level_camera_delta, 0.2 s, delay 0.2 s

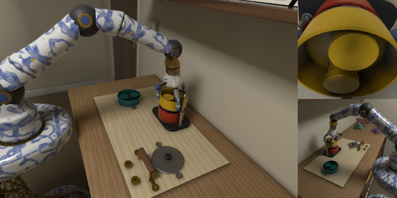R 140 461 727, 15 98 14, -19 -11 98, 125, tips 0 -72 147, 61 33 147, -62 34 147. Base. Camera 589, 3 54 84, 100 -5 0

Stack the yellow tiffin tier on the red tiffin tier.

R500515500500500500485t501517502i479486501m518488502 B500500500
